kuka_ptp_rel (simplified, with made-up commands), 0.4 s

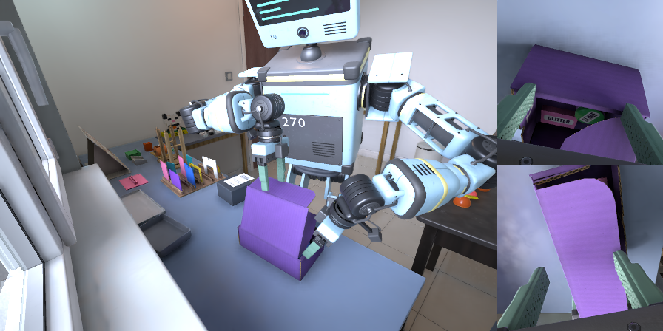R joints 102 14 -79 104 79 -94 7, 430 18 236, 9 10 -99, -98 16 -8, 68. L joints 78 47 -75 102 87 -68 -50, 450 155 86, -7 -44 -89, 99 -15 0, 90. Torso joints 455. Base. Camera 944 280 552, -76 -51 -41, -53 85 -7

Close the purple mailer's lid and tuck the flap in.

R: PTP_REL {A1 -5.09, A2 0.05, A3 -2.46, A4 3.77, A5 -2.06, A6 2.25, A7 3.61}
R: GRIP(68.5)
